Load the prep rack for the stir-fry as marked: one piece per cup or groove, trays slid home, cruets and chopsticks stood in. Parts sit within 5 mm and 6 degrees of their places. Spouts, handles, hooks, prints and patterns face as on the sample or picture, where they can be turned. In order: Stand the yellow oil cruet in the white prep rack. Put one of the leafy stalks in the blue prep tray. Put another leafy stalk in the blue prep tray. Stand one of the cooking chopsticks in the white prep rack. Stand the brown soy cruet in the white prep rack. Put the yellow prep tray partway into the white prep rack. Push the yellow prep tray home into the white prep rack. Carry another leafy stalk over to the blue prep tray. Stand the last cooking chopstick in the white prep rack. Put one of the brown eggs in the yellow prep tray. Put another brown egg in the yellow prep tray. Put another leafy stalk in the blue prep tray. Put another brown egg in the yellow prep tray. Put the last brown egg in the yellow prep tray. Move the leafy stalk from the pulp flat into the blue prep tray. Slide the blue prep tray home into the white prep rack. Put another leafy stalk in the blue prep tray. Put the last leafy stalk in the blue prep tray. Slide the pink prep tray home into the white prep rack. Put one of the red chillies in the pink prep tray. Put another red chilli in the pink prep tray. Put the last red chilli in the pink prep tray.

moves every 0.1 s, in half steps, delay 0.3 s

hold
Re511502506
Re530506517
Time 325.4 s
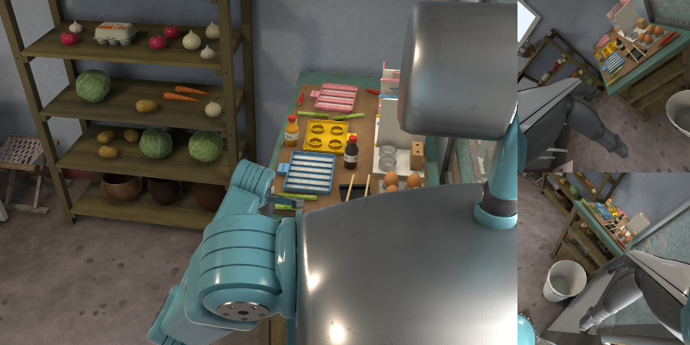C536 R578722408500600500504500600096t515488623i521606624m504606625e612676319 L499696469500600500496500400096t515512623i521394624m504394625e468668382

Re539508523
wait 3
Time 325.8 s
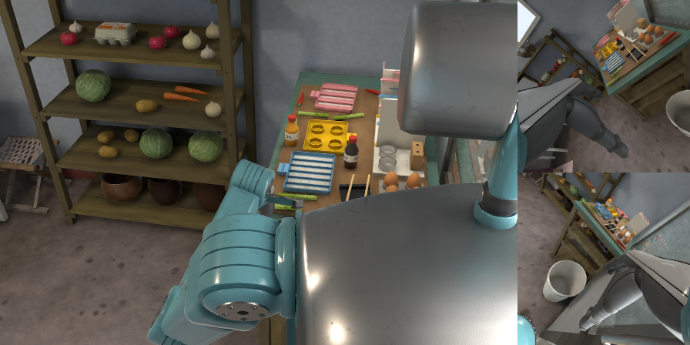C536 R578722408500600500504500600096t515488623i521606624m504606625e615676321 L498696469500600500496500400096t515512623i521394624m504394625e468668382

hold
B500502499
B501505496
B502509493
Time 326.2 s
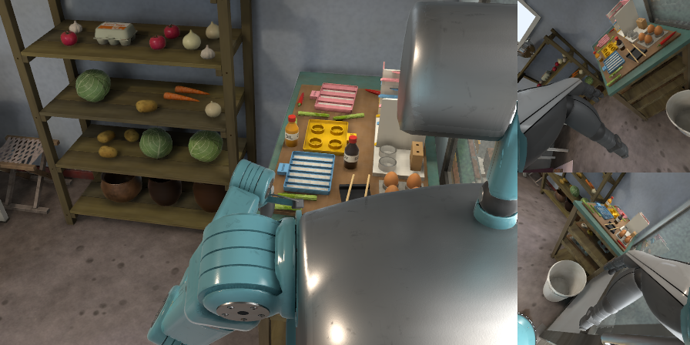C536 R578722408500600500504500600096t515488623i521606624m504606625e618677322 L498696469500600500496500400096t515512623i521394624m504394625e468668382

B503513490
B504516487
B505519484
B505523482
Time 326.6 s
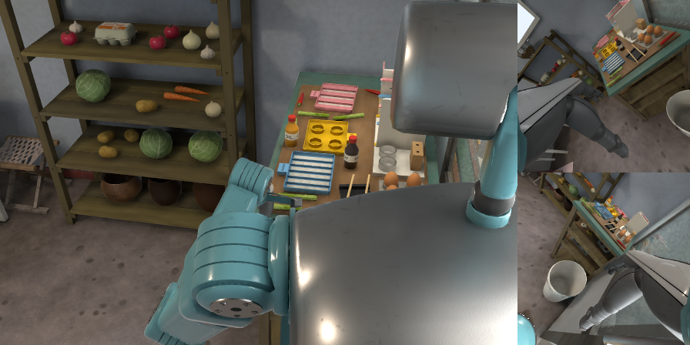C536 R576722408500600500505500600096t515488623i521606624m504606625e615677322 L498696470500600500495500400096t515512623i521394624m504394625e466668383

B506526479
B507529476
B508533474
B508536472
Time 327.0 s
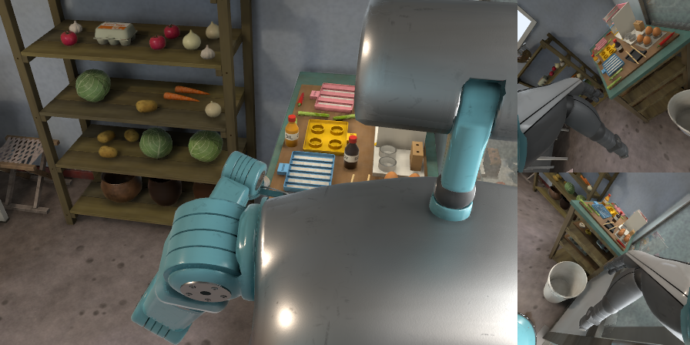C536 R571722410500600500510500599096t515488623i521606624m504606625e606677322 L496696476500600500489500401096t515512623i521394624m504394625e460668390

B509539469
B510542466
B511544464
B512547462
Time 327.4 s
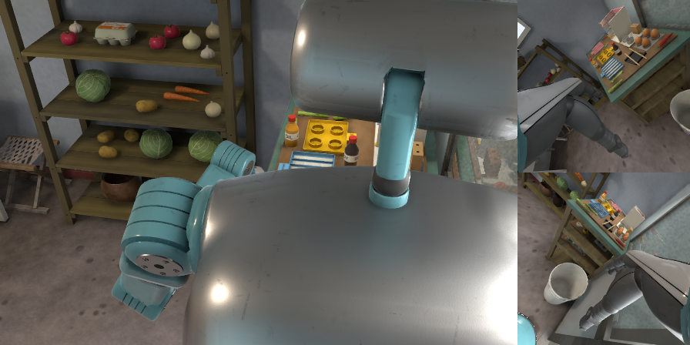C536 R561722412500600500519500598096t515488623i521606624m504606625e590677322 L492696485500600500481500402096t515512623i521394624m504394625e450668402

B513550460
B514553458
B514555456
B514557454
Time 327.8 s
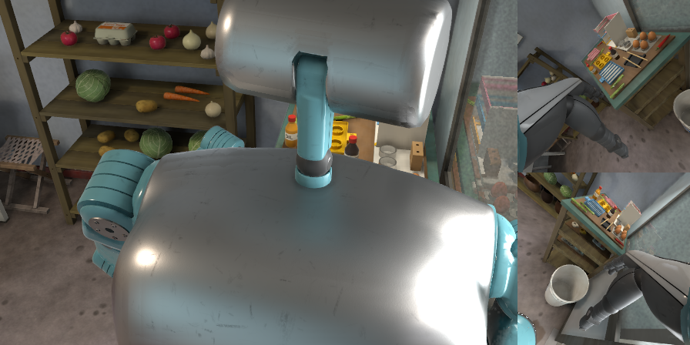C536 R550722417500600500530500595096t515488623i521606624m504606625e568677324 L489696497500600500470500405096t515512623i521394624m504394625e438668419

B515559453
B516561451
B517562450
B517564448
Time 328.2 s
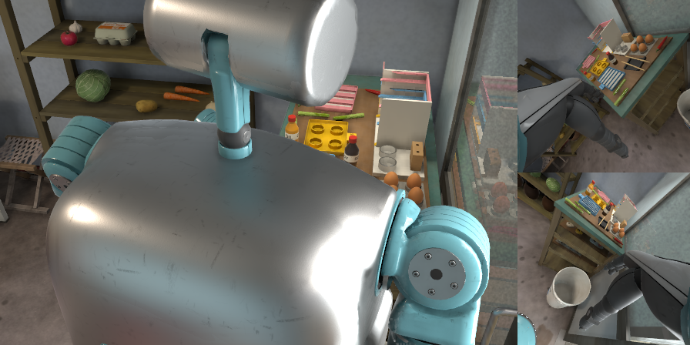C536 R535722425500600500543500590096t515488623i521606624m504606625e541677330 L487696513500600500457500410096t515512623i521394624m504394625e425668442

B517566447
B518567446
B519568445
B519569444
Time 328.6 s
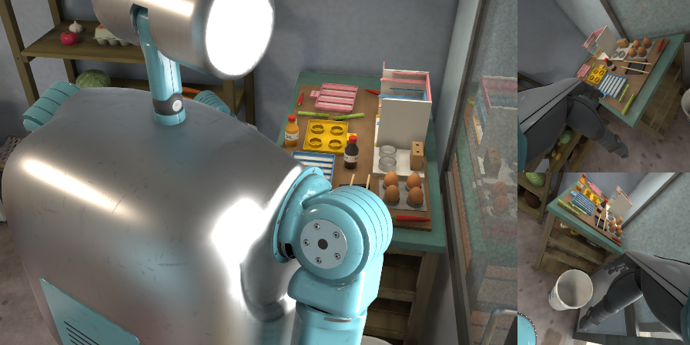C536 R521722437500600500557500582096t515488623i521606624m504606625e512677342 L487696531500600500443500418096t515512623i521394624m504394625e415668471

B518569444
B519570444
B519571443
B519571442
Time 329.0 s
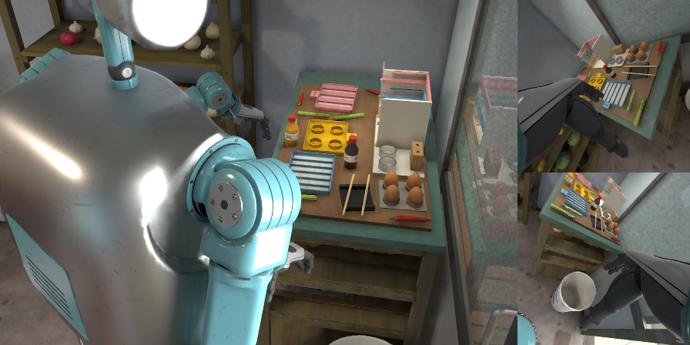C536 R508722452500600500570500571096t515488623i521606624m504606625e483677360 L491696551500600500429500429096t515512623i521394624m504394625e410668503

B519571442
B519571443
B519571443
B519570443
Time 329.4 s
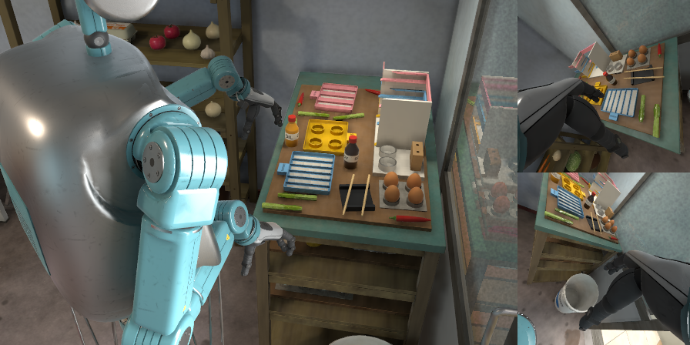C536 R498722469500600500582500557096t515488623i521606624m504606625e456677383 L498696570500600500418500443096t515512623i521394624m504394625e410668537

B519570444
B519569445
B518568445
B517567446
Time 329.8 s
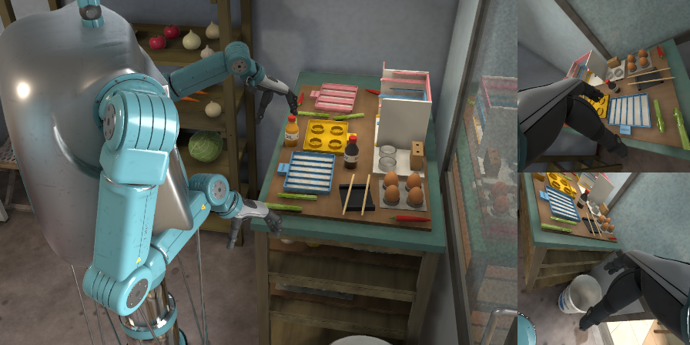C536 R490722489500600500591500542096t515488623i521606624m504606625e434677411 L509696587500600500409500459096t515512623i521394624m504394625e416668571

B517565447
B517564448
B517562450
B516561452
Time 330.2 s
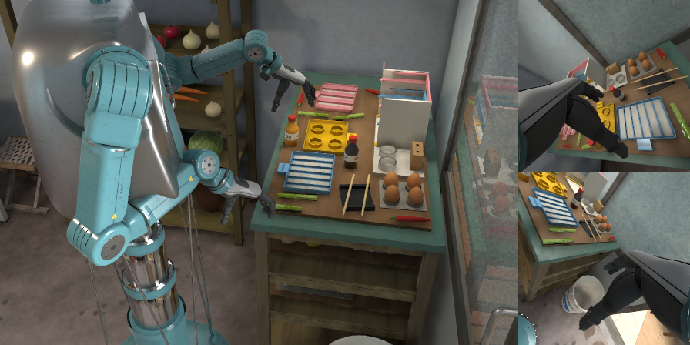C536 R486722508500600500597500526096t515488623i521606624m504606625e418677441 L522696602500600500403500475096t515512623i521394624m504394625e428668602

B515559453
B514557454
B514554456
B514552458
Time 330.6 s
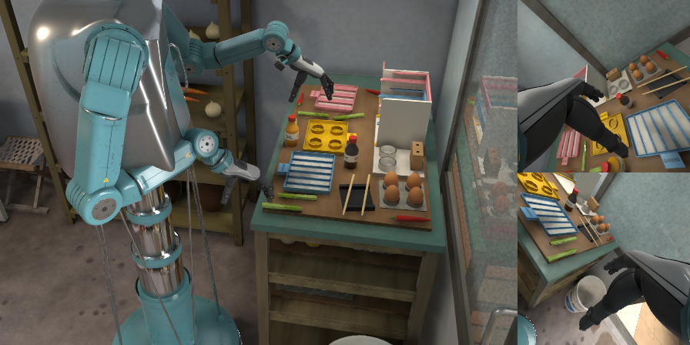C536 R486722526500600500599500510096t515488623i521606624m504606625e408677471 L536696613500600500400500490096t515512623i521394624m504394625e443668628

B513549460
B511547462
B511544465
B510542467
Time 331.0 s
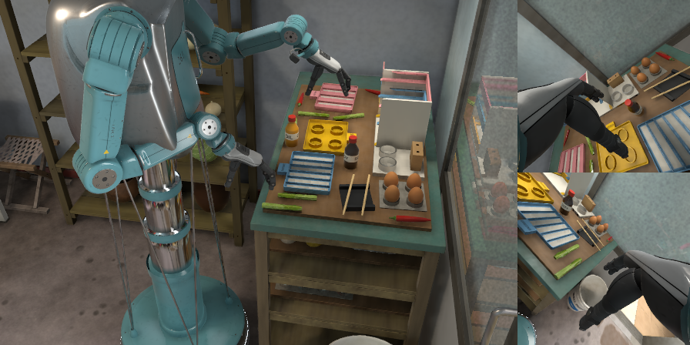C536 R488722541500600500600500496096t515488623i521606624m504606625e403677498 L549696621500600500400500504096t515512623i521394624m504394625e460668649

B509539469
B509535471
B508532474
B507529477
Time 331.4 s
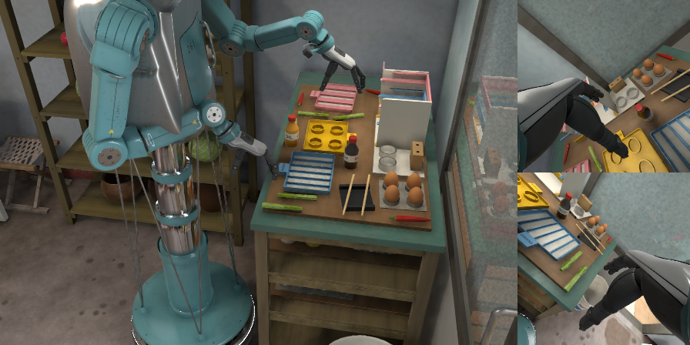C536 R491722553500600500599500486096t515488623i521606624m504606625e402677521 L560696626500600500401500515096t515512623i521394624m504394625e475668664

B506526480
B505522482
B504519484
B503516487
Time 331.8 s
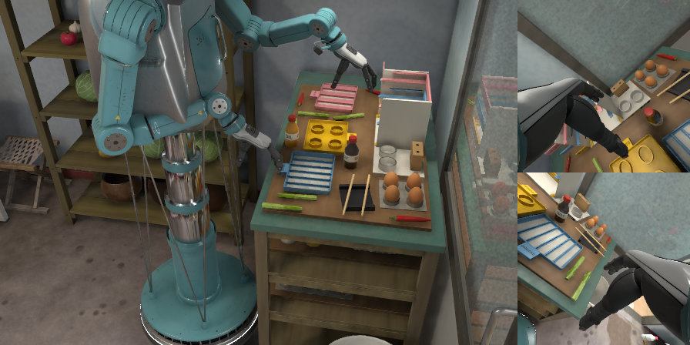C536 R494722562500600500598500478096t515488623i521606624m504606625e403677537 L569696628500600500403500522096t515512623i521394624m504394625e488668674

B503512491
B502508494
B501505496
hold
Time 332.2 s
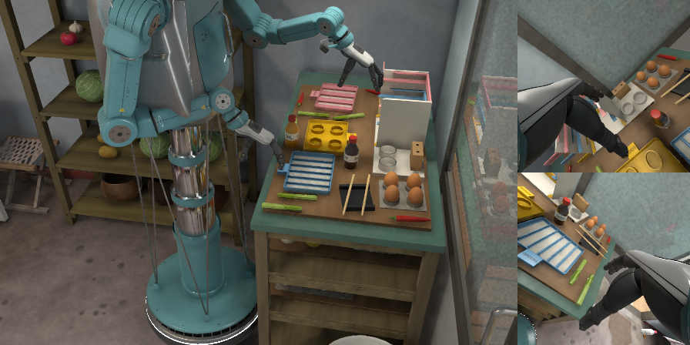C536 R496722566500600500596500473096t515488623i521606624m504606625e404677547 L574696630500600500404500527096t515512623i521394624m504394625e496668679

hold
hold
hold
hold
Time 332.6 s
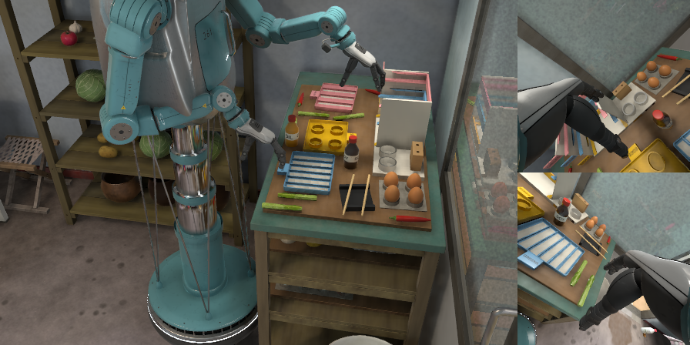C536 R497722567500600500596500472096t515488623i521606624m504606625e404677549 L575696630500600500404500528096t515512623i521394624m504394625e498668681

E504502
E524513
E554531
E585548
E605559
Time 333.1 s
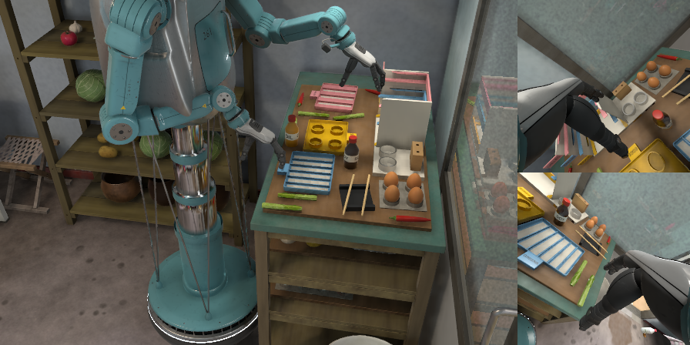C536 R497722567500600500596500472096t515488623i521606624m504606625e404677549 L575696630500600500404500528096t515512623i521394624m504394625e498668681

E606559
E587549
E554530
hold
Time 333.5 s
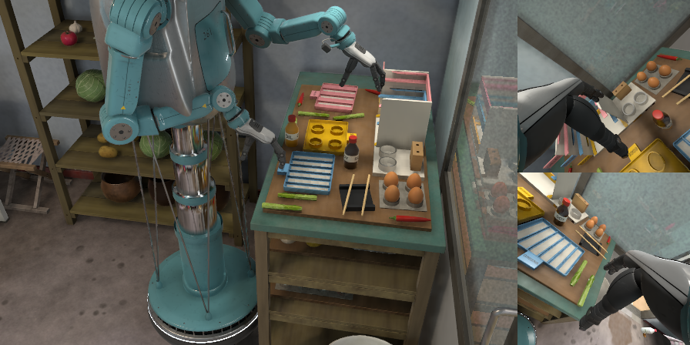C536 R497722567500600500596500472096t515488623i521606624m504606625e404677549 L575696630500600500404500528096t515512623i521394624m504394625e498668681

hold
hold
hold
hold
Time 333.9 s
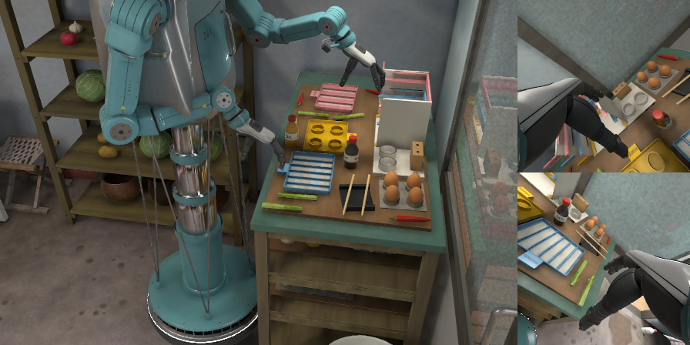C536 R497722567500600500596500472096t515488623i521606624m504606625e404677549 L575696630500600500404500528096t515512623i521394624m504394625e498668681

hold
hold
hold
Ri501500500m501500500
Ri502500500m502500500
hold
hold
hold
Ri501500500
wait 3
Li501500500m501500500
Li502500500
Lm502500500
Li502500500
hold
hold
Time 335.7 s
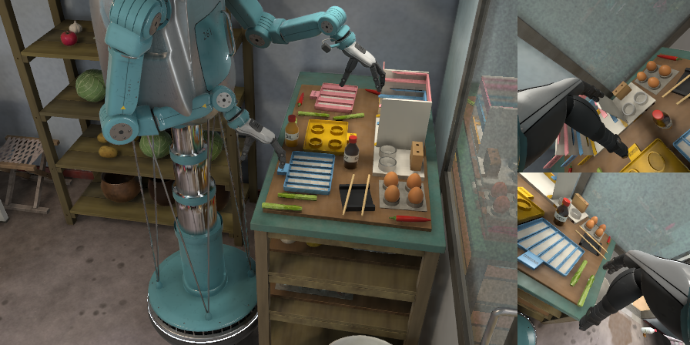C536 R497722567500600500596500472096t515488623i524605624m506606625e404677549 L575696630500600500404500528096t515512623i523395624m505394625e498668681

hold
L479502504500492500500t500498501i500506501m500503500
L455504510500480500500t500492501i500511501m500508500
L425510518500468500500t500488501i500514501m500512500
L404514524500458500500t500487501i500512500m500512500
L392518530500450500500i500511500m500512500
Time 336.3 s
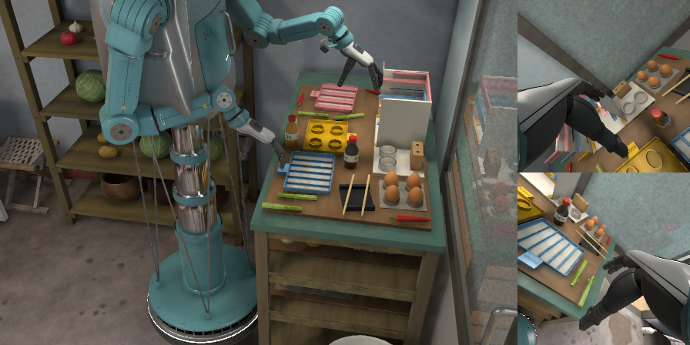C536 R497722567500600500596500472096t515488623i524605624m506606625e404677549 L572696631500600500403500524096t515511623i524398625m506395625e496669681

L389518536500446500500t500495499i500511500m500512500
L391518538502444502500t500497498i500511500m500512500
L393522537502444502500t500493499i500511500m500512500
L404546533502444502500t500489500i500505500m500511500e405506486
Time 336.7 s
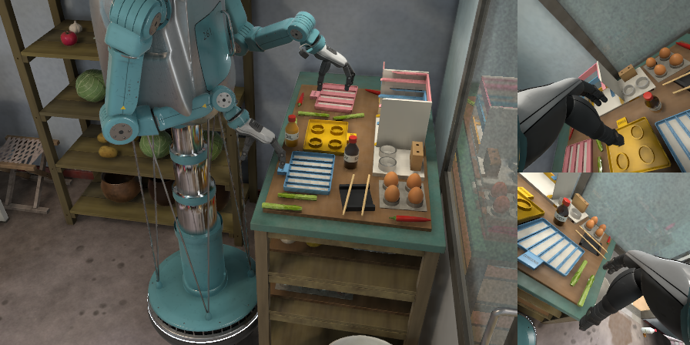C536 R497722567500600500596500472096t515488623i524605624m506606625e404677549 L551699636501600499400501491070t515497626i524414626m506410625e480676682

L419574527502444500500t500489500i500504500m500505500e417500486
L439594519502446500500t500489500m500504500e447498492
L459596513500452500500t500493499i500506499m500504499e472498487
L478578506500466500500t499500500i500501500m500501500e494500491
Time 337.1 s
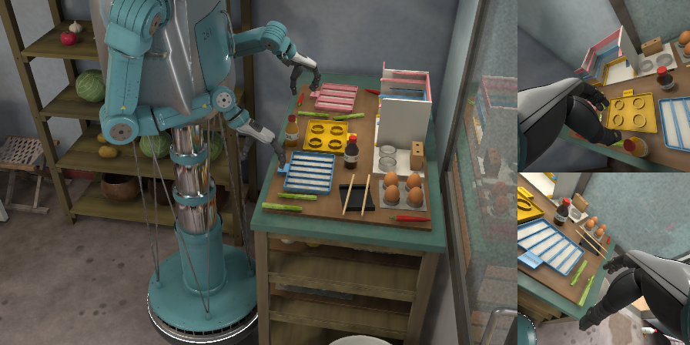C536 R497722567500600500596500472096t515488623i524605624m506606625e404677549 L530707644500600499413500451049t515489624i524425626m506425625e458679680

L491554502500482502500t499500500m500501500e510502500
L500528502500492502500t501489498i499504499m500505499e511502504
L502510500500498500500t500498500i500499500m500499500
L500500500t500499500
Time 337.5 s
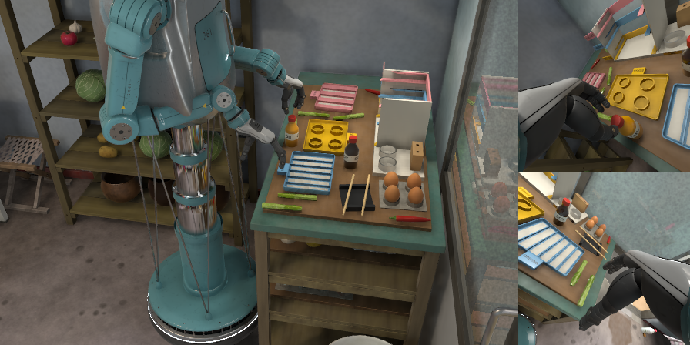C536 R497722567500600500596500472096t515488623i524605624m506606625e404677549 L522725646500600500432500427039t515482624i524428625m506428625e450678678

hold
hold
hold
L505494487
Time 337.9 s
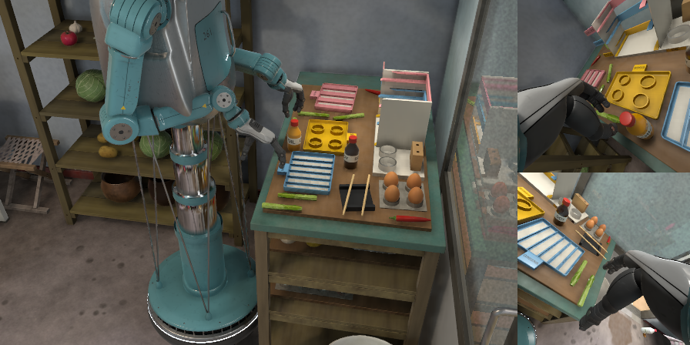C536 R497722567500600500596500472096t515488623i524605624m506606625e404677549 L522727646500600500433500426036t515478624i524428625m506427625e451679678

L507488473
L508488467
L508492467
L506504481
L503516493
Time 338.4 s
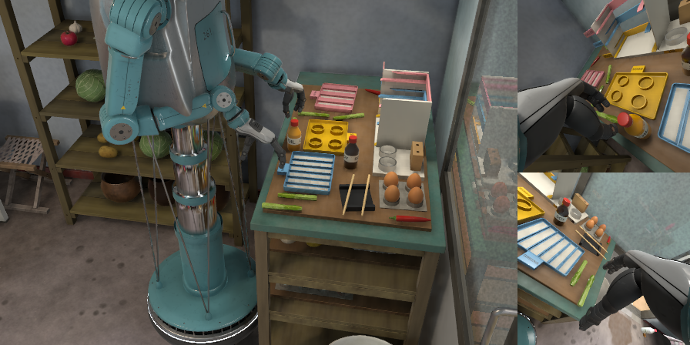C536 R497722567500600500596500472096t515488623i524605624m506606625e404677549 L523726644500600500433500426037t515479624i524427625m506427625e453679676

L500516500
hold
hold
hold
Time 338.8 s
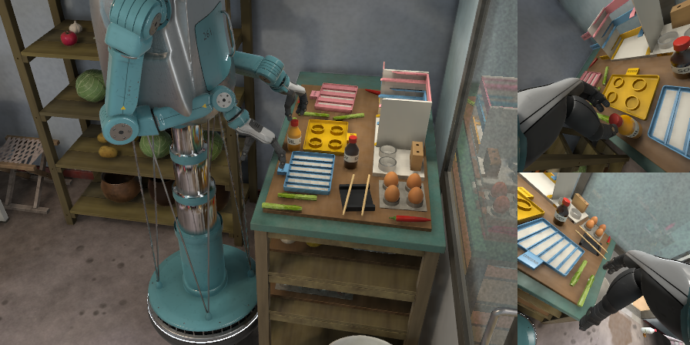C536 R497722567500600500596500472096t515488623i524605624m506606625e404677549 L524726639500600500433500426037t515479624i524427625m506427625e454680672

L500512500
L500524500
L498526502
L498522502t500498500i500503500m500502500
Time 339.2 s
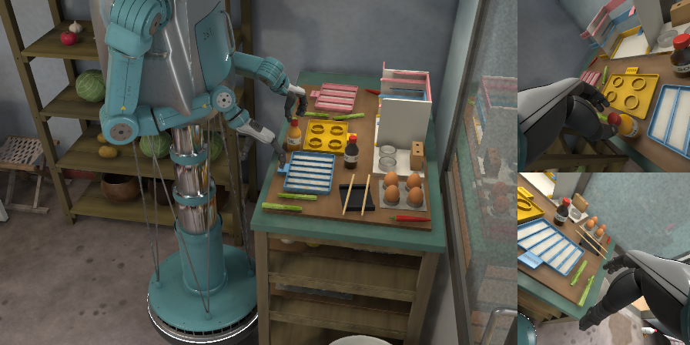C536 R497722567500600500596500472096t515488623i524605624m506606625e404677549 L524727639500600500433500426037t515479624i524427625m506427625e454680672

L500512500t500496500i500505500m500504500
Li500505500m500504500
L502500498t500496500i500505500m500504500
Lt500497500i500505500m500504500
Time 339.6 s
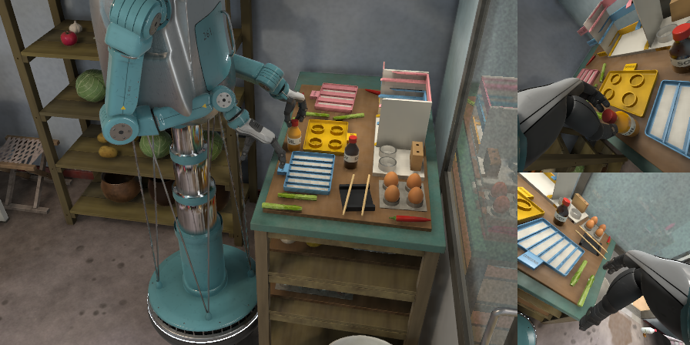C536 R497722567500600500596500472096t515488623i524605624m506606625e404677549 L524733639500600500433500426035t515478624i524428625m506427625e454680672

Lt500497500i500505500m500504500
Lt500497500i500505500m500504500
Lt500496500i500505500m500504500
Lt500501500i500501500m500504500
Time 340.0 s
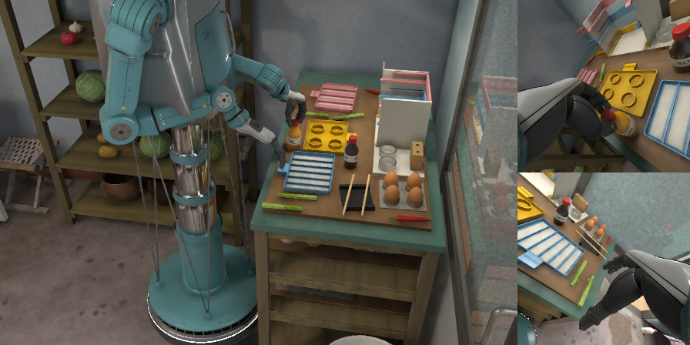C536 R497722567500600500596500472096t515488623i524605624m506606625e404677549 L524733639500600500433500426025t515474624i524435625m506433625e454680671

Lm500504500
Lt500498500i500503499m501500500
Lt501490498i499506499m500502499
Lt501484496i499508498m500504498
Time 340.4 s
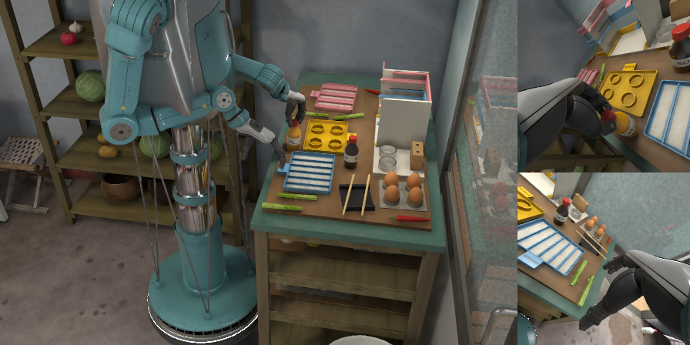C536 R497722567500600500596500472096t515488623i524605624m506606625e404677549 L524733639500600500433500426022t515474624i524437626m506437625e454680671

hold
Li499508498m500506498
hold
R500502500500498500500t500502501i500494501m500497500 L500496500500502500500t502486497
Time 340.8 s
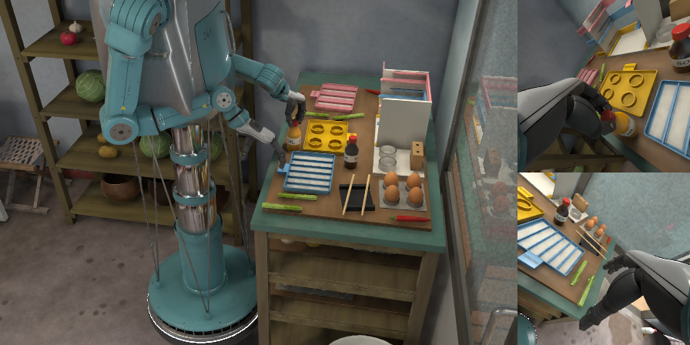C536 R497722567500600500596500472096t515488623i524605624m506606625e404677549 L524733639500600500433500426019t515472624i524439626m506437625e454680671

R502508498500490500500t500508501i500489501m500492500e506502469 L502476498500508500500i498508497e508498514
R503514494500478500500t500512501i500486501m500488500e511502445 L511452498500516500500t503485496m499507497
R504522491500462500500t500513501i500488500m500488500e514500425 L540434491500532500500t503484496i498509497
R506530491500448500500i500489500m500488500 L568428483500546502500t503483495
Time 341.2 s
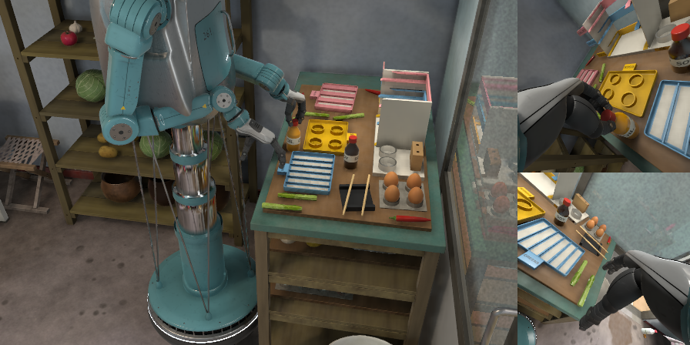C536 R497722567500600500597500474096t515489623i524602625m506605625e404677549 L524732639500600500432500427019t514472624i525439626m507437625e454680672

R508532491500442500500t500505499i500489500m500488500 L592438477500550500500t503481494i498510496m500508496
R508530489502442500500t500503498i500488500m501488500 L605454475500546500500
R506530489502440500500t500507499i500489500m501488500 L611470474500540500500
R506530489502440500500t500511500i500488500m500488500 L613482473500536500500m500508497e593480495
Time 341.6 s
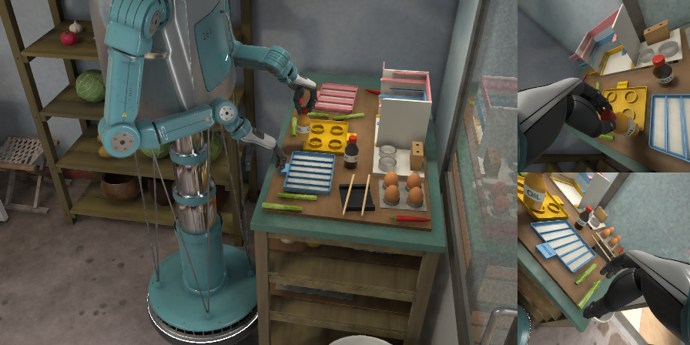C536 R498727566500600499600500505070t515503626i524586626m506590625e408677534 L534718636500600500415500447018t515472624i524439626m506438625e462679677

R506530489502440500500t500511500i500494500m500488500 L613490471498534500500e591474491
R506530489500440500500t500511500i500495500m500495500 L615496473498530500500
R508530489500442500500t500511500m500495500 L615500473498524500500
R506530489502442500500t500502500i500497500 L613500471498520498500
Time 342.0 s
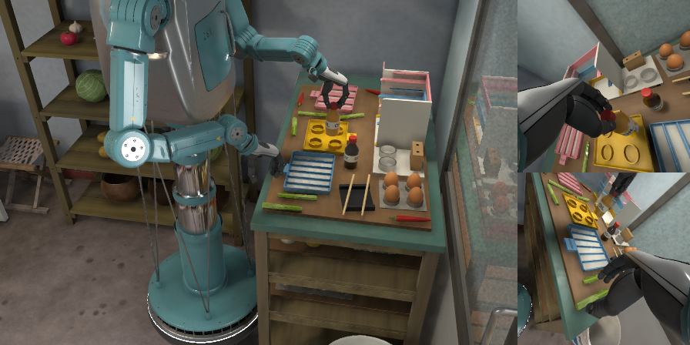C536 R499734563500600500588500548047t515511624i524572626m506575625e418673514 L558713631499600501403500475018t515471624i524439625m507438625e481677676

R506530489502442500500t501513497i499492498m500491497 L611500472498514498500
R506528491502444500500t500503500i500499500m500499500 L605504473500508500500
R503530494500446500500t500506499i500498499m500498499 L590522476500504500500
R502532498500450500500t501513497i499496499m499496499 L569540481
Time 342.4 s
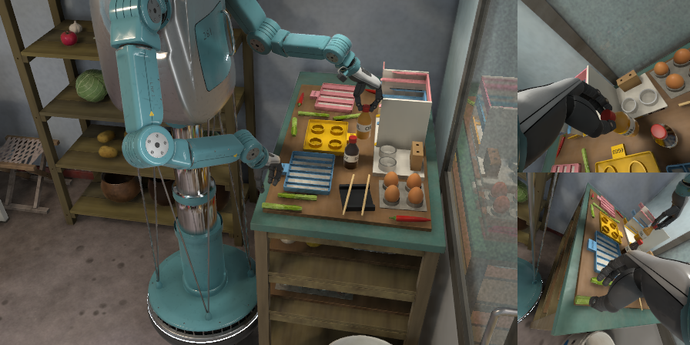C536 R500741561500600499559500581033t515521625i524568626m506569625e433666502 L583713625499600500400499492018t515471624i524439625m507437625e500670670

R502530502502462500500t499499501i500503501m500502501 L537546489
R500526502502478500500i500504501 L511540496
R498516502500490500500i501505501 L498524500
L498508500
